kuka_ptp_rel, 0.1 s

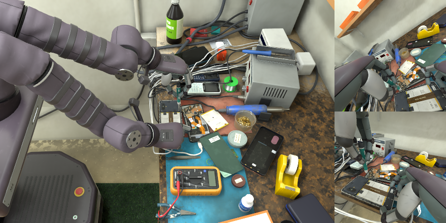R joints -41 49 -32 116 -33 -26 65, 637 15 797, 5 50 -86, 100 1 6, 37, tips 16 6 134, 15 81 135, 7 35 80, -9 32 70, -22 32 62. L joints -64 56 -61 103 22 9 16, 665 105 886, 16 1 -99, -97 -20 -15, 3, tips 15 -33 139, 24 -49 140, 7 -54 141, -9 -29 61, -22 -33 54. Torso joints 422. Camera 605 -506 1549, 3 63 -78, 100 -4 1

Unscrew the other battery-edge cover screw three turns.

R: PTP_REL {A1 0.04, A2 -0.06, A3 0.01, A4 0.04, A5 -0.05, A6 -0.02, A7 0.00}
R: GRIP(34.2)
L: PTP_REL {A1 5.35, A2 -5.29, A3 6.48, A4 0.07, A5 -3.11, A6 -0.23, A7 -6.00}
L: GRIP(0.0)
